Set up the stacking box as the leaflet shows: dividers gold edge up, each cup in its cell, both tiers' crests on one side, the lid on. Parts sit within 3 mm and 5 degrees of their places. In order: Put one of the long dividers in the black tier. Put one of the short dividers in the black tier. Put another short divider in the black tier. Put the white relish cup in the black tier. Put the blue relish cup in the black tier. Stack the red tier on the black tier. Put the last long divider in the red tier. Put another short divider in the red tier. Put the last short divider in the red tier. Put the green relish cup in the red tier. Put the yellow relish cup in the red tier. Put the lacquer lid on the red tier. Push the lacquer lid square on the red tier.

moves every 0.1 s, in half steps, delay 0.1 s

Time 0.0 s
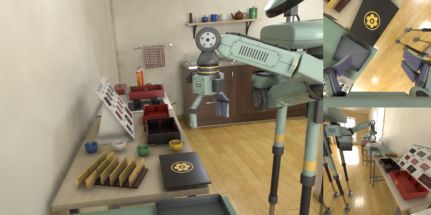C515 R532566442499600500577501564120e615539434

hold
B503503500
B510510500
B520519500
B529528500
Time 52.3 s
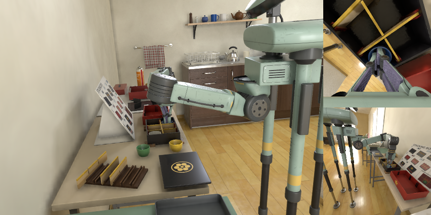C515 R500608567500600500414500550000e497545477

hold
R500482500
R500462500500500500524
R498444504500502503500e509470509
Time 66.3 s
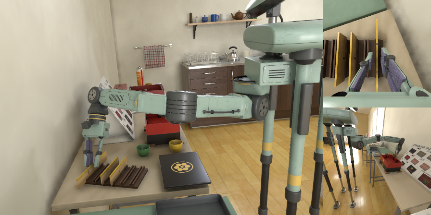C515 R429607465487587453403500526020e511552442

hold
hold
R500500500500500500480
hold
hold
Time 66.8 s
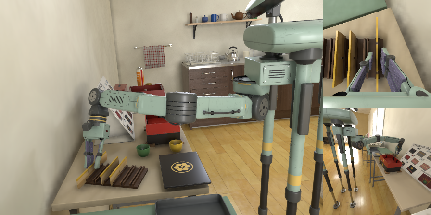C515 R429608465487587453403500526020e511553442

hold
hold
hold
hold
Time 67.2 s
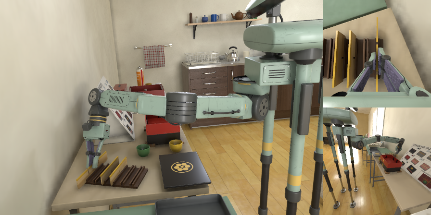C515 R429608465487587453403500526004e511553442

hold
hold
hold
R500484500
R500464500
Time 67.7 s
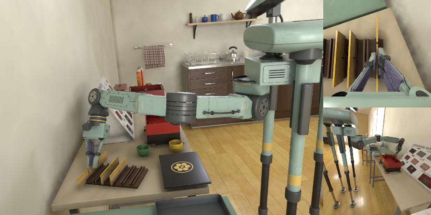C515 R429608465487587453403500526003e511553442

R500444500e503468508
R502432503502498499500e504460512
R513420518502496499500
R525418536500494500500
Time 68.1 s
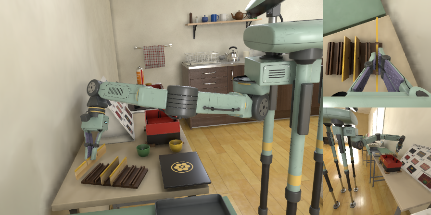C515 R429597466488588453403500525003e511547443

R541432555500492500500
R551448569499490498500e497468524
R559462581499490498500e496472525
R561474584502490499500e491480526
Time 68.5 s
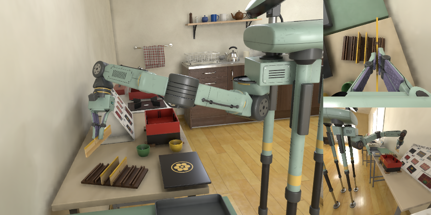C515 R437582476490588453402499520003e512540447

R563482583502488499500e492480527
R565488586502488499500e492472535
R564494587500488497500e494466541
R564496587500488497500e494468543
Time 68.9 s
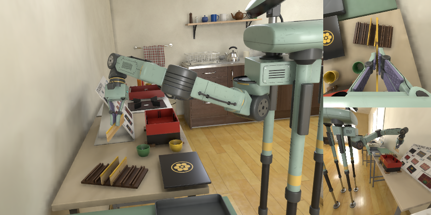C515 R451578494493588453401499513003e511535453

R564498587502488499500e492472545
R564500587503490498500e492476545
R564502587503490498500e490480548
R564502587502488499500e488484552
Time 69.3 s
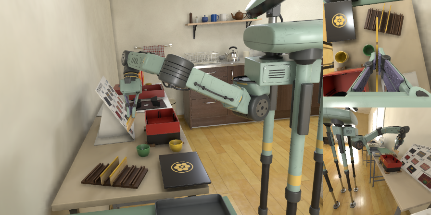C515 R464577513497588453400500505003e509528462

R565502589502488499500e486488556
R565500589502490499500e487490558
R562502586502490499500e488494560
R561504584502490499500e489496561
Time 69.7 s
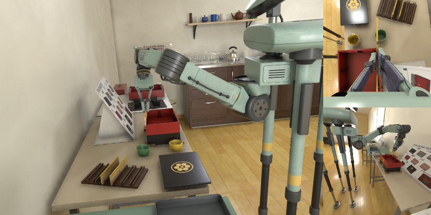C515 R478577531501589453400500498003e507525474

R554508574502490499500e490498556
R546512563
R530520540502496499500
R513522518
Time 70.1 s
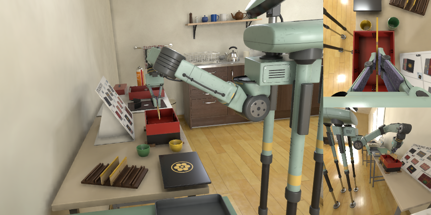C515 R490579547504589454400500491003e504524487

R505516507
hold
hold
hold
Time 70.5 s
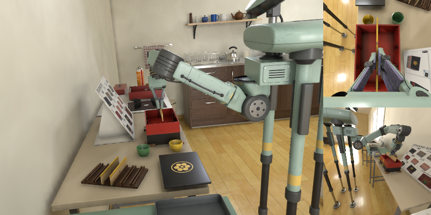C515 R492582550505589455400500490003e503526488

hold
R499504498501500502500
R499508498
R499508498
R498508497
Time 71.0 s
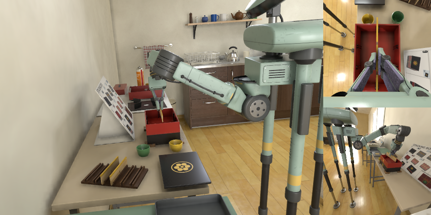C515 R492583549504589455400500490003e503526488

R499508496
R501508494
R500508497497500500500
R500508500
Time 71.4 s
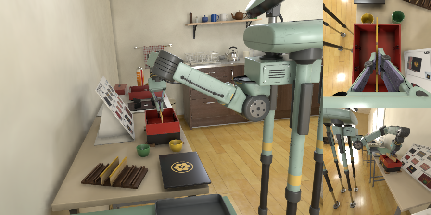C515 R492585549504589455400500491003e503527487

R500510503497500500500
R500514503
R500518503497500500500
R501522502497500500500e497504510
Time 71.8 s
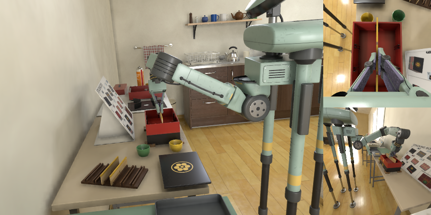C515 R491587549504588453400500490003e502528488

R501526502
R501526502498500501500
R500524500
R500518500
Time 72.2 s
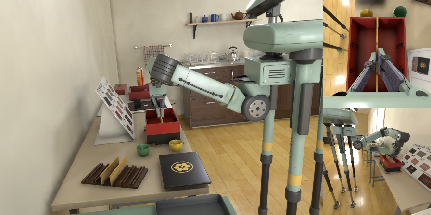C515 R492593549504587452400500490003e501530490

R500512500
R500508500500500500510
hold
R500502500
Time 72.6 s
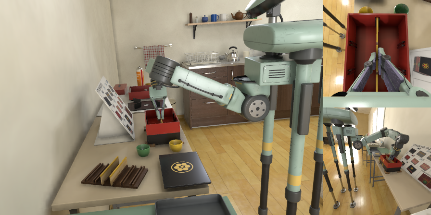C515 R492595549504587452400500490008e500532490

hold
hold
hold
hold
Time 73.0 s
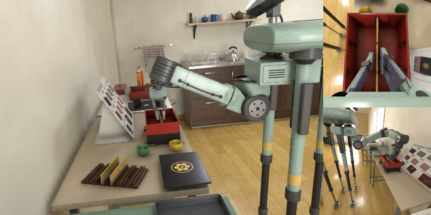C515 R492595549504587452400500490016e500532490

R500484500
R500464500500500500503
R499446498e515472497
R495440489500502500500e519468492
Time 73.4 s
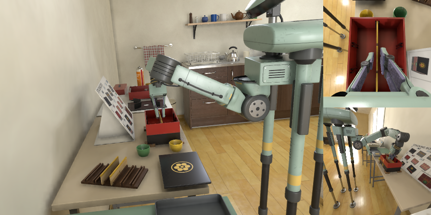C515 R492590549504587452400500490019e501530490

R483450458497504500500e518474470
R470470426494506499500e518482446
R462484404491508501500e520484435
R461492398488510501500e523486435
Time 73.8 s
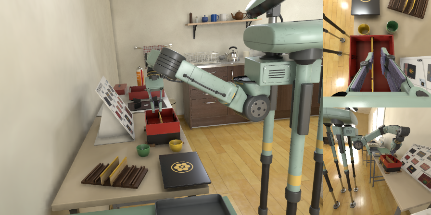C515 R487581538503586450400499494019e505525483

R460498401488510501500e525488438
R460500401488510501500e526492440
R459500397488510501500e526494440
R460498401488510501500e526498443
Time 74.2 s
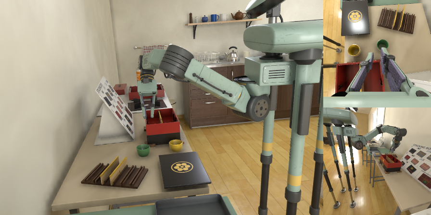C515 R478581517498582443400499501019e510522469

R460500401488510501500e527498444
R459502399488510501500e529500448
R458502398488510504500e532500448
R459502399490510502500e532500451
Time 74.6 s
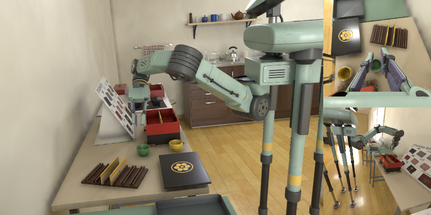C515 R470581495494577437400499508019e516522457

R459504399488512501500e531500454
R459508399488512501500e531504457
R459516399490512502500e524524451
R460520401490510502500e516538450
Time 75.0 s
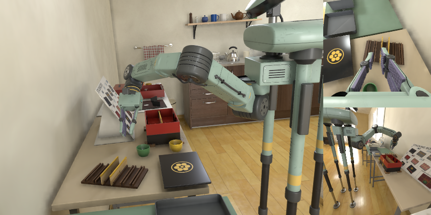C515 R461582474488572431401499516019e523523447

R460530404488510504500
R464540413488510504500
R472550432491510501500
R480556451494508502500
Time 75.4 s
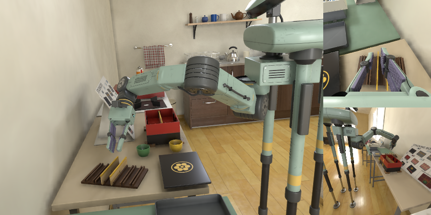C515 R453589454482566427403499523019e526529437

R487548475
R494538492498502501500
R498520501
hold
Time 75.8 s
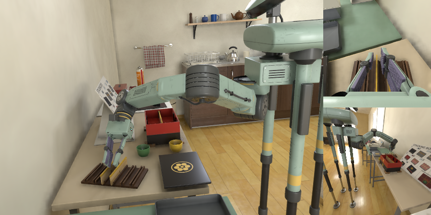C515 R451598449480564426403500526019e526535434

hold
R500500500
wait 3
R500510500e498498504
R502522499
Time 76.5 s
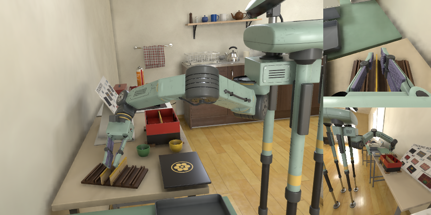C515 R451598449480564426403500526019e526535434

R502532499
R500534500
R500530500
R501522502
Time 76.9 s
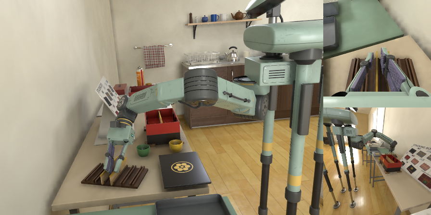C515 R451604449480564426403500526019e525537434

R501512502
hold
hold
R499500498500500500481
hold
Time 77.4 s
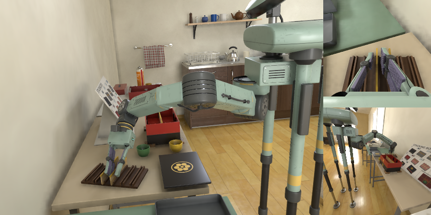C515 R451607449480564426403500526019e524539434

R500500500
hold
hold
hold
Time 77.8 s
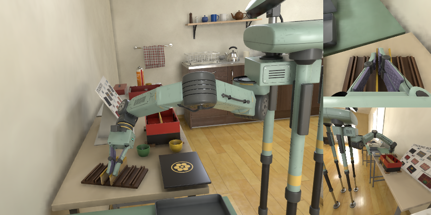C515 R451607449480564426403500526004e524539434

hold
hold
hold
hold
R500482500
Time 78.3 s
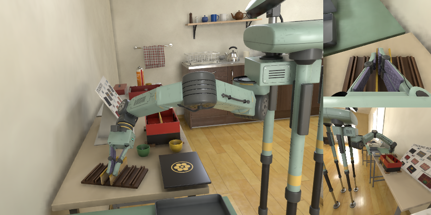C515 R451607449480564426403500526003e524539434

R500462500
R501440502
R500426507500502500500e519458509
R495418531499512498500e513468508
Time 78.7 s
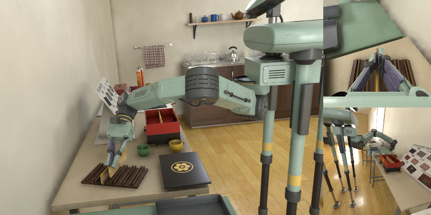C515 R451598449480564426403499526003e526536434

R489418557499522498500e502486506
R487434582502530499500e492490513
R487452600502534499500e484484526
R489468610500536497500e477484533
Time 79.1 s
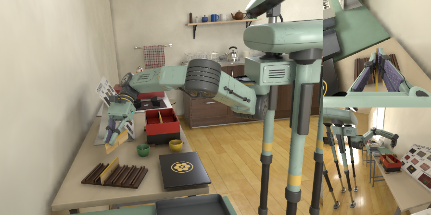C515 R449582463468565431409500542003e527531436

R493480612500534497500e475486534
R501486616502536499500e467508530
R507492615502536499500e463526524
R516496613502536499500
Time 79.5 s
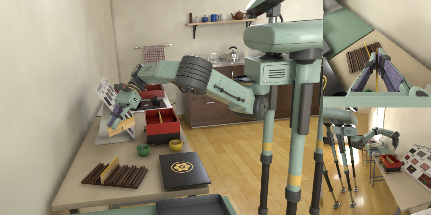C515 R449578487452566442423501564003e521529443

R523498613502534499500
R532498609502534499500
R540502609503536498500e478496535
R546502607503536498500e481494535
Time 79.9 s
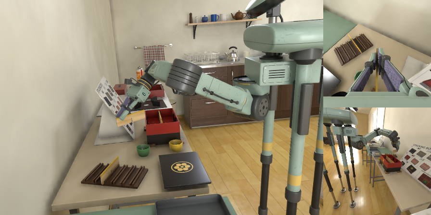C515 R454578511439566456442501582003e514531449

R551500604502536499500e480494538
R555500603502536499500e480496541
R557500599500534497500e479496544
R559502598502534496500e479498544
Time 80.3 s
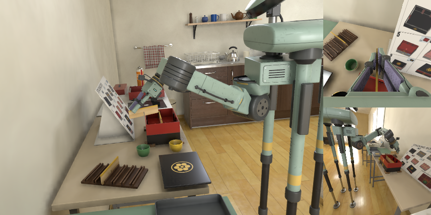C515 R466578533431567474465501594003e510530458

R558504594503534498500e482498544
R554506584502528499500
R549512573502522499500
R533520548502512499500
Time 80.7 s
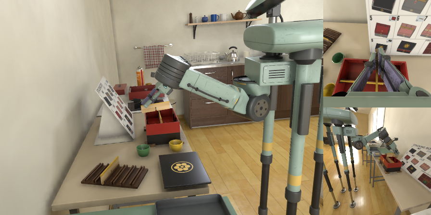C515 R478579552428568490487500599003e506529468

R517524525
R506516508
hold
hold
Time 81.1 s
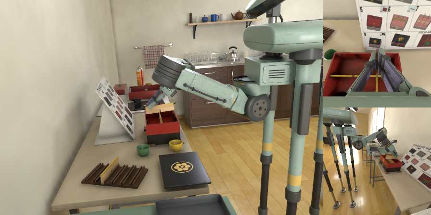C515 R481582557427569493490500600003e504530474

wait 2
R500502500
R500506500
R498508501
R497506500
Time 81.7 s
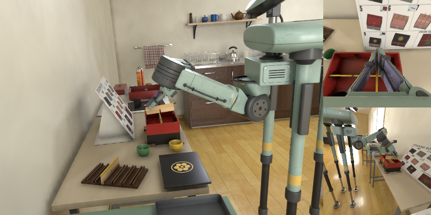C515 R481583557428569493490500600003e503531474

R494506499498500501500
R494506499
R497508500
R500508500500500503500
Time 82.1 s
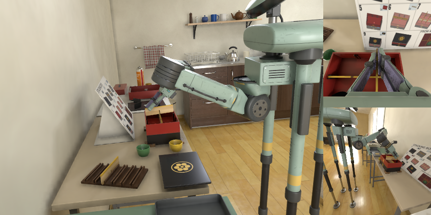C515 R480584557427568493490500600003e503531475

R502510499501500504500
R503512500499500506500
R503518500499500506500
R503522500
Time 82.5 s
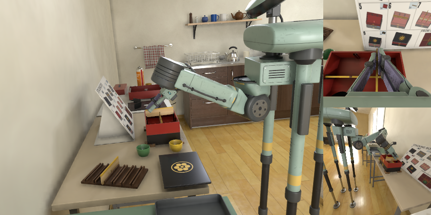C515 R481587557425566493491500600003e503531475

R503524500500500503500
R502524499
R500522500
R500520500e498502504
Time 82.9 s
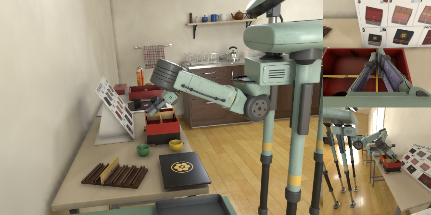C515 R481592557424564492490500600003e501533477

R500514500
R500508500500500500510
hold
R500502500
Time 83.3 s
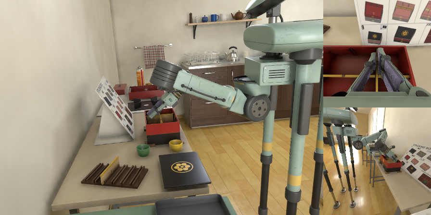C515 R481595557424564492490500600006e501534478

hold
hold
hold
R500482500
R500462500500500500503
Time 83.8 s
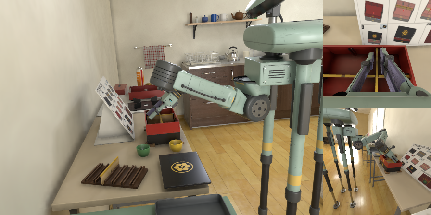C515 R481595557424564492490500600016e501534478

R499446496
R495440486500498500500
R482450454500490500500
R469470421498480501500e527488437
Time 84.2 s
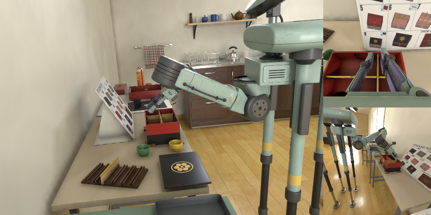C515 R481584556424564492490500600019e504530475

R461486398500470503500e529492433
R461494393498466504500e528496439
R461498393497464502500e525500446
R461500393497464502500e528500449
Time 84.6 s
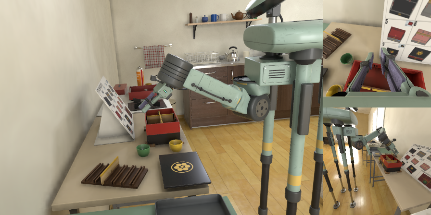C515 R474580537426563478472501596019e509529461

R461500395498464504500e527500452
R461500393498464504500e527502454
R461500393497464502500e526502457
R463500394498464501500e525504463
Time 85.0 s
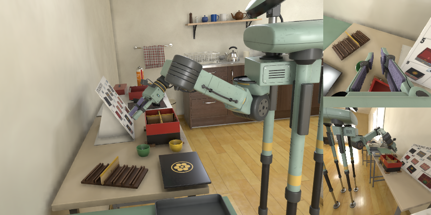C515 R465580514433562458448501585019e515529451

R462500397498464501500e523504467
R463502394497464502500e519506472
R464506396497466502500e517508476
R463510394498466504500e514510478
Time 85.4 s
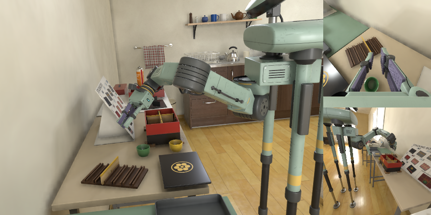C515 R457580491446561441427502568019e520530443

R461514395498464504500e509512481
R462520397497464502500
R463528399497466502500
R465538405498468504500
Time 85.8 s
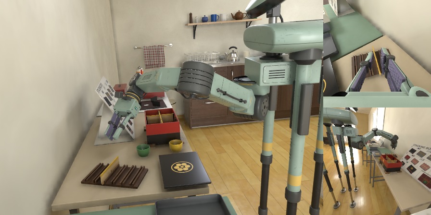C515 R449583469463559428412501547019e522533439

R474550425498472504500
R481556448498480501500e483530500
R489548474498490501500
R496536491
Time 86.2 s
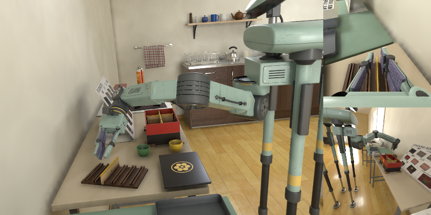C515 R443593452478558421404500528019e519540438

R500522500
R498508501500500500500
hold
hold
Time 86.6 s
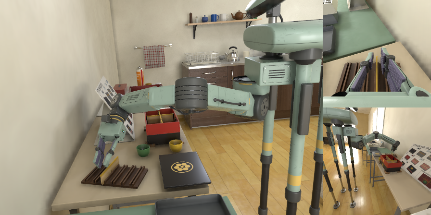C515 R442598451479557421403500526019e518543437

hold
R500512500
R502522499
R502532499
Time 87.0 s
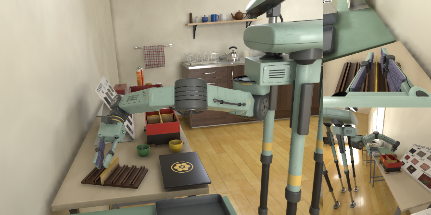C515 R442600451479557421403500526019e518543437

R500534500
R500532500
R500524500
hold
